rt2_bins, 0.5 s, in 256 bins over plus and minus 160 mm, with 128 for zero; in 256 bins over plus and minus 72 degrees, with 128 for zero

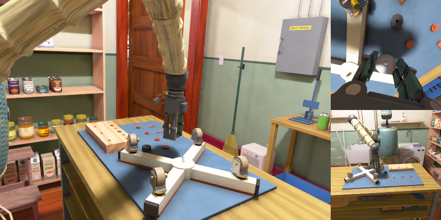R 743 -176 121, 0 1 -100, 87 50 1, 49. Base. Camera 205 -921 449, 54 81 -25, 84 -54 5

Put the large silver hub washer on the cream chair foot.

0 100 46 128 128 128 128 165 128 128 128
